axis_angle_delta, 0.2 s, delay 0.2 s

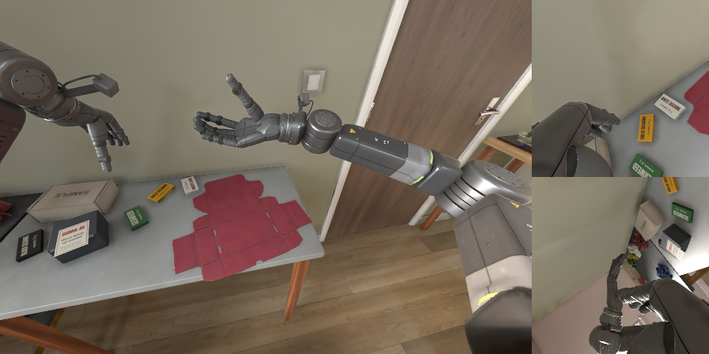R 500 -17 1261, 3 76 64, 42 57 -70, 96, tips 15 -12 123, 21 106 124, 4 106 125, -13 107 122, -28 104 102. L 572 232 1133, 0 0 -100, -100 0 0, 96, tips 15 12 123, 21 -106 124, 4 -106 125, -13 -107 122, -28 -104 102. Base. Head -14 37. Camera 99 -21 1390, 75 -19 -63, -24 -97 1

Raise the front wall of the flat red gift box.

right position: 8.9 -5.6 0.1; rotation: 0.54 0.79 -0.29 47.4; thumb: 0.0 0.0 0.0
left position: 0.0 0.0 0.0
